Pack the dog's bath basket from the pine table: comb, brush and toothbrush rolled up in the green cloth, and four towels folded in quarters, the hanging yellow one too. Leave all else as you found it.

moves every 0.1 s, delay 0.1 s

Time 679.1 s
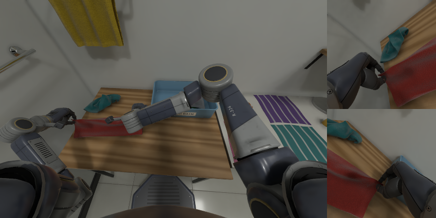C552 R467629339497599517491483598000t517538623i516556624m506545563r490543556l478541551e543553317 L377629331495598519505519402000t514462623i516445624m506455562r490457556l478458551e421625248 E500552

R501510502498500500500 L501511502498500500500
R500511499498500500500 L501511499498500500500
R501512497498500500500 L501512496498500500500
R501513496498500500500e496504500 L501512496498500500500
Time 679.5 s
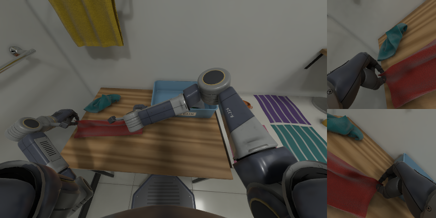C552 R467634340497599514491486599000t517538623i516556624m506545563r490543556l478541551e543556317 L377634332496599515506516401000t514462623i516445624m506455562r490457556l478458551e422626249 E500552

R501513496498500500500e497505499 L501512496498500500500e503501497
R501511497498500500500 L501511496498500500500
R501510497497500500500 L501509496498500500500
R501510497 L501509497498500500500
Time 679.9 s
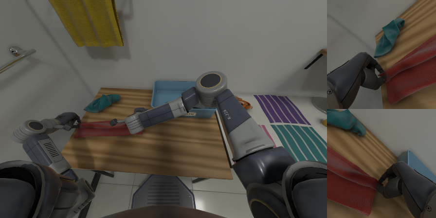C552 R467640338497599510491489599000t517538623i516556624m506545563r490543556l478541551e542559317 L377640331496599512506512401000t514462623i516445624m506455562r490457556l478458551e423626247 E500552

R501508498498500500500 L500507498498500500500
R501507498498500500500 L501507498497500500500
R501507497498500500500 L501506498
R500506497498500500500 L501505498498500500500
